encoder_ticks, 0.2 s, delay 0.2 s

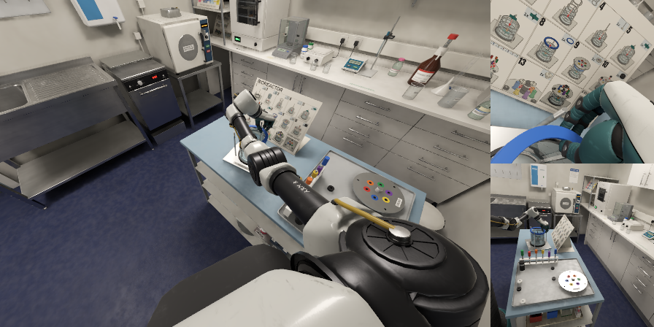R joints 57 6 37 -35 -86 77, 628 -398 160, -2 -3 -100, 15 -99 3, 6, tips 15 36 124, 23 57 125, 5 58 125, -10 41 58, -21 40 52. Torso joints 449. Base. Head -25 50. Camera 63 -37 688, 58 -27 -77, -42 -91 0
2691,2112,2474,1650,1071,2919,6,15,36,124,23,57,125,5,58,125,-10,41,58,-21,40,52,449,0,0,2048,1763,2616

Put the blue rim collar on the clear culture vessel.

2697,2100,2450,1594,1072,2926,0,17,56,117,21,47,121,5,47,120,-10,42,57,-22,42,51,449,0,0,2048,1765,2616
